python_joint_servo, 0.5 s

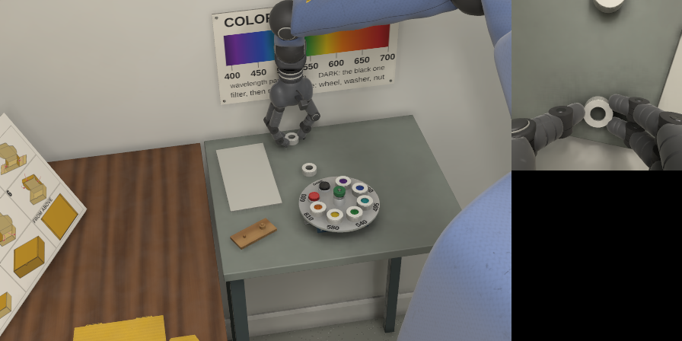R joints 103 16 -119 70 -69 19 65, 941 -99 22, 0 0 -100, 18 98 0, 27, tips 0 -26 176, 15 23 177, -15 24 178. Torso joints 651. Camera -438 681 1226, 69 -33 -64, -47 -88 -5
arm.servo_j([1.790, 0.277, -2.081, 1.230, -1.207, 0.338, 1.140])
arm.gripper.move(0.027)
arm.move_thumb(0.000, -0.026, 0.176)
arm.move_index(0.015, 0.023, 0.177)
arm.move_middle(-0.015, 0.024, 0.178)
torso.move(0.651)

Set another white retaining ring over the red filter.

arm.servo_j([1.822, 0.312, -2.039, 1.349, -1.237, 0.309, 1.211])
arm.gripper.move(0.012)
arm.move_thumb(0.000, -0.018, 0.173)
arm.move_index(0.015, 0.017, 0.176)
arm.move_middle(-0.015, 0.017, 0.176)
